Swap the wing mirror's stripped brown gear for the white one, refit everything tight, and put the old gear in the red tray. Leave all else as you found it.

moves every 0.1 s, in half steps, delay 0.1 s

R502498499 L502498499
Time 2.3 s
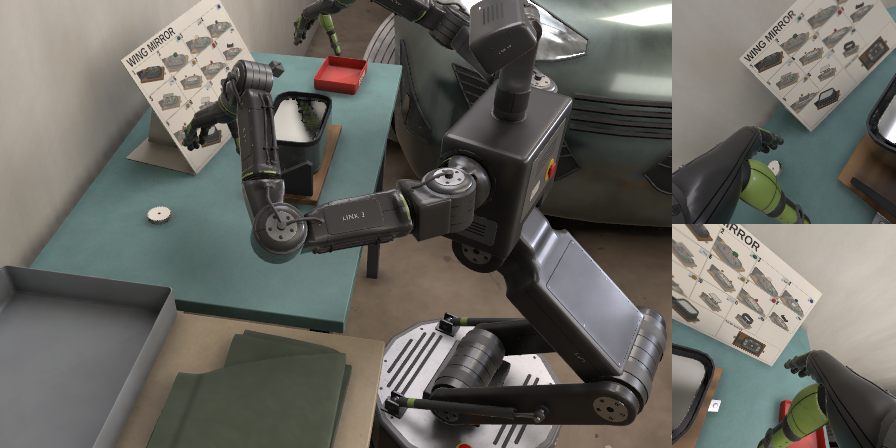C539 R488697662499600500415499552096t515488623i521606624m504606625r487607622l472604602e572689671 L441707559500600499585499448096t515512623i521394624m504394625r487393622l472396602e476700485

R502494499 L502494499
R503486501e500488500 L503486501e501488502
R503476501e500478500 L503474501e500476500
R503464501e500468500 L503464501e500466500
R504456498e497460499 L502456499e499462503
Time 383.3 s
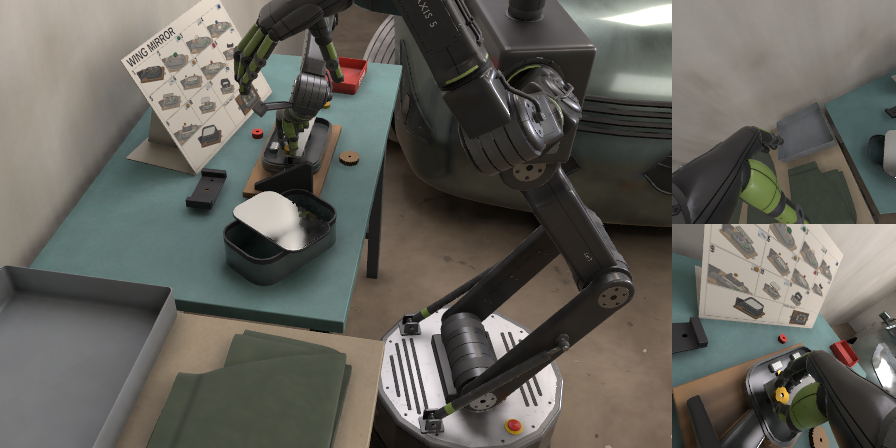C539 R474725590500600501467499594016t513533624i524563625m505565625r490543556l478541551e499649634 L486612457501600500600499509096t515512623i521394624m504394625r487393622l472396602e553622443

R499494503498556501500e496488471
R499496503498556501500e497488473
R497496503500556500500
R497494503500556500500
R497494503498556501500e498500486
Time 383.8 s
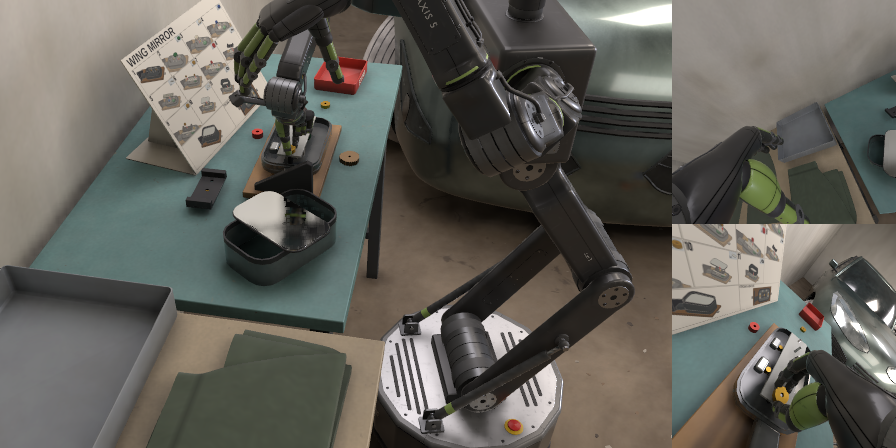C539 R474725591500600501518499598016t514533624i525563625m505565625r490543556l478541551e498647627 L486612457501600500600499509096t515512623i521394624m504394625r487393622l472396602e553622443

R497494503499554503500
R499494503499556503500
R499494503498556501500i497489497m500488495
R499494503498556501500
R499496503500556500500
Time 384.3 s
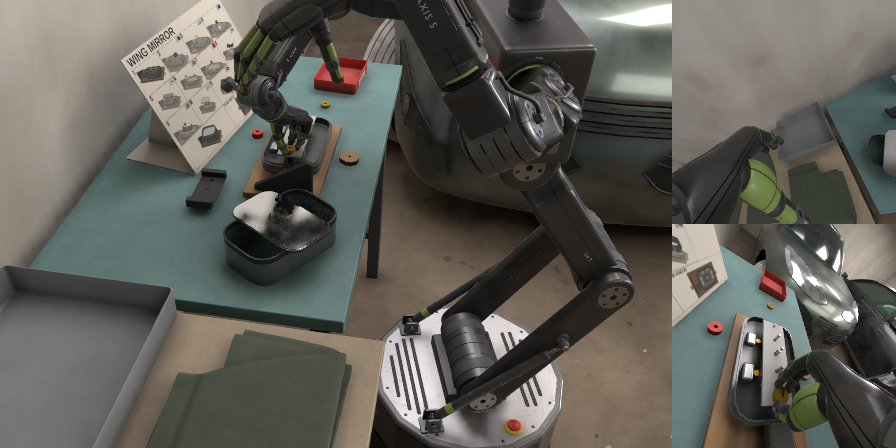C539 R473725591500600501565500576016t514533624i525563626m505565625r490543556l478541551e498650626 L486612457501600500600499509096t515512623i521394624m504394625r487393622l472396602e553622443

R499496503500556500500
R499494503498544501500e501500508
R501494502498530501500
R500496500499522503500
R503498501500494500500t509521492i498488496m500486494
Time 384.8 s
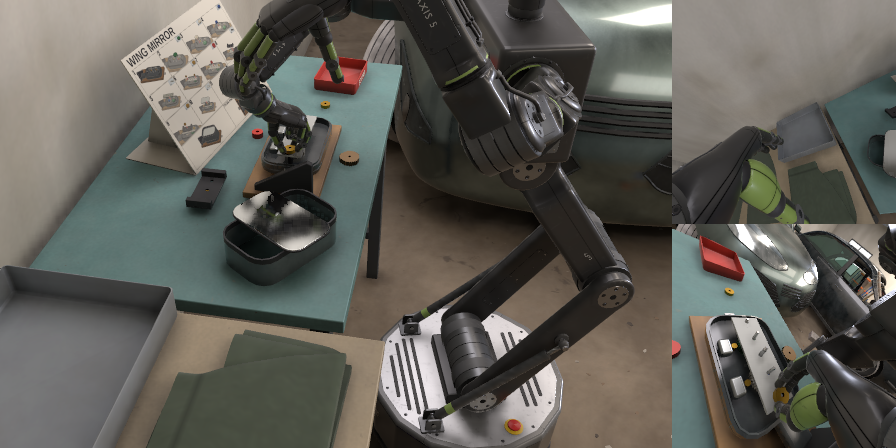C539 R473725591500600501590499543016t512534624i524563626m506566625r490543556l478541551e498652628 L486612457501600500600499509096t515512623i521394624m504394625r487393622l472396602e553622443

hold
hold
hold
hold
Rt508525490i496486495m500485494
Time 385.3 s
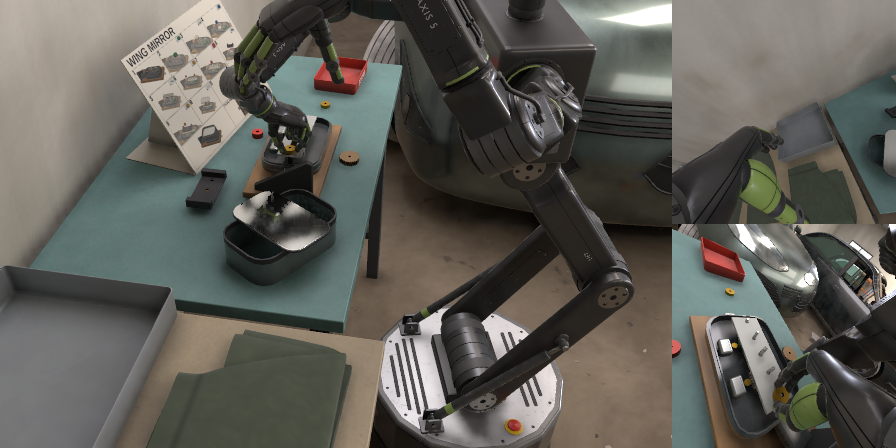C539 R473725591500600501589499545016t514534624i525563626m506565625r490543556l478541551e498652628 L486612457501600500600499509096t515512623i521394624m504394625r487393622l472396602e553622443

R501496502500504500500t509528488i496485494m500484493
R501496502498514501500t509529487i496484494m500483492
R501496502498526501500i497484494m499483492
R501496502498534501500
R501496502498534501500
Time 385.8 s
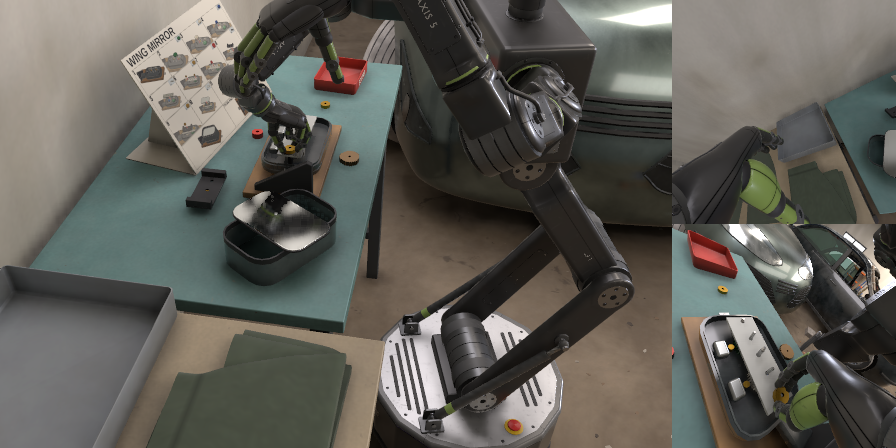C539 R473725591500600501593500537016t513534624i524563626m507566625r490543556l478541551e498652629 L486612457501600500600499509096t515512623i521394624m504394625r487393622l472396602e553622443

R503498501500490500500
hold
hold
R501498502500500500500
hold
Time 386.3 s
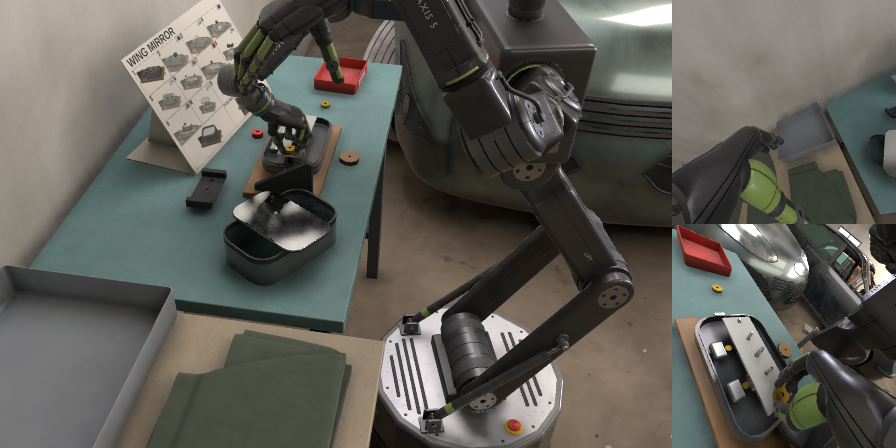C539 R473726591500600501594500535015t514534624i525563626m505565625r490543556l478541551e498652629 L486612457501600500600499509096t515512623i521394624m504394625r487393622l472396602e553622443

R502498504500494500500t506518494i498490497m500490496
R502498504500480500500t501503499i500498499m500498499
R502498504500474500500t500498500i500502500m500502500
R502498504500484500500t499496500i500504500m500504500
R502498504500494500500t500491500i499507500m500507500r500499501l500499501
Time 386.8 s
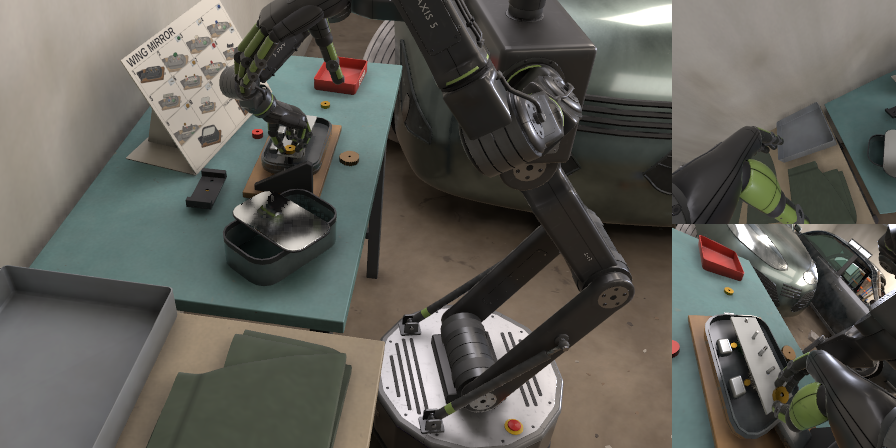C539 R473725591500600501589499546018t515532624i525565626m505566625r490543556l478541551e498652628 L486612457501600500600499509096t515512623i521394624m504394625r487393622l472396602e553622443

Rt500490500m501507500r500499502l501498503
Rt501494500i499503500m501504500r500498506l501498505
Rm501498500r500499504
Rr500497504
Rr500498503l500500502
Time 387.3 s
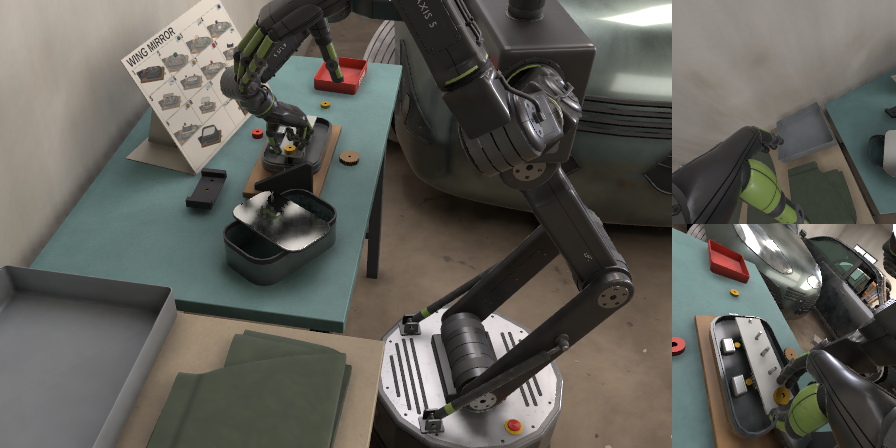C539 R473726591500600501587499549034t515523624i524571626m506573625r490541561l479539555e498652628 L486612457501600500600499509096t515512623i521394624m504394625r487393622l472396602e553622443

Rr500499503
Rr500500502l500500502
Rr500500502
R501492502t500499500i500501499m500502500r500500502l500500502
R501476502r500501501
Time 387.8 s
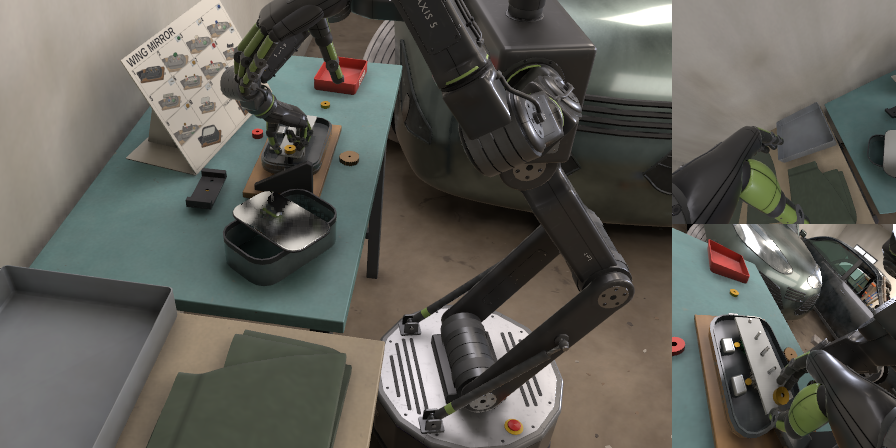C539 R473725591500600501587499549033t515523624i524571626m506570625r491539565l478539558e498652628 L486612457501600500600499509096t515512623i521394624m504394625r487393622l472396602e553622443

R502456504i500501500r500501501
R504442509498498501500
R507442521498492501500t500498500i500502500m500502500
R514460553500480500500i500502500e511462539
R522480580500468500500e521450557
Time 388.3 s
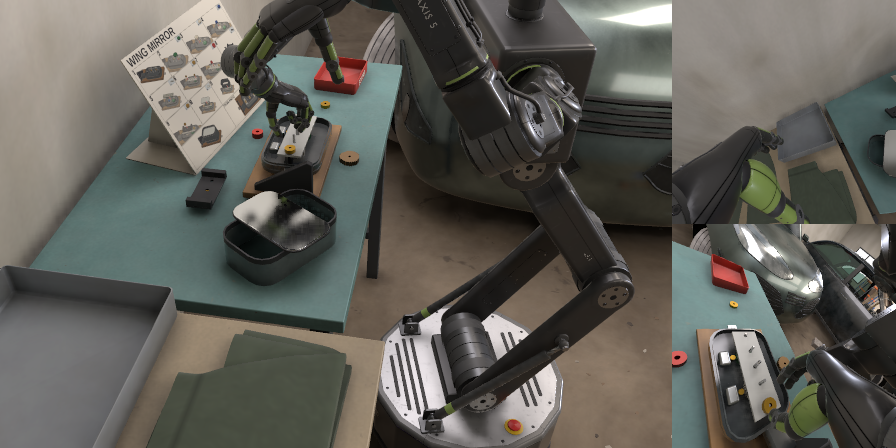C539 R474713594500600500585500553036t515521624i524573625m506573625r491540566l478539559e499645632 L486612457501600500600499509096t515512623i521394624m504394625r487393622l472396602e553622443

R527494600500460500500e527458571
R531498609499456498500
R531498611499454498500
R531498611500454500500
R529498610500454500500
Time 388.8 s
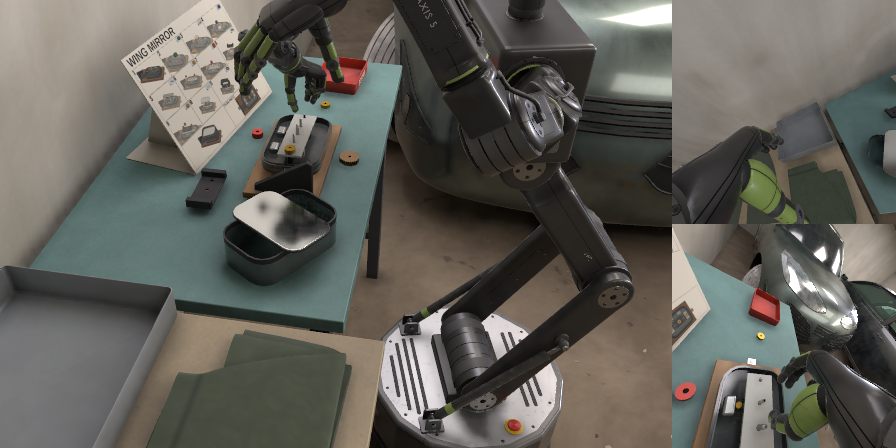C539 R481712622499600500558501581038t515520624i524574625m506574625r491540566l478539559e507636652 L486612458501600500600499509096t515512623i521394624m504394625r487393622l472396602e553622443

R529500610502456499500
R529500610502456499500
R528498608500456500500
R529498605500456500500
R527506595500460500500e599538576
